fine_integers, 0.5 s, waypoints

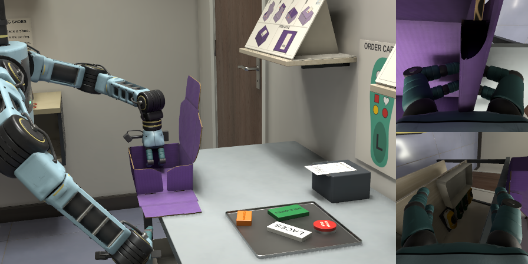R 374 -337 727, 19 84 -50, 11 49 86, 112, tips 19 -66 131, 19 66 131, -19 67 131, -19 -66 131. L 480 102 800, 0 0 -100, 1 100 0, 4, tips 19 12 106, 19 -8 105, -19 -9 105, -19 11 106. Base. Camera 240 -1521 1326, 22 94 -24, 97 -24 -3
37405,-33691,72661,2954,26122,15044,11170,1861,-6614,13121,1857,6645,13115,-1857,6653,13112,-1857,-6633,13087,47966,10245,80041,235,31367,-56,376,1857,1242,10585,1857,-754,10457,-1857,-872,10516,-1857,1083,10555,0,0,0

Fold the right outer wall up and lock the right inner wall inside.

38209,-30601,73222,2951,26119,15032,11170,1861,-6608,13126,1857,6634,13123,-1857,6643,13119,-1857,-6623,13094,47912,10315,79106,285,31397,-42,0,1857,647,10034,1857,172,9635,-1857,102,9596,-1857,-104,9594,-19,-4,-5
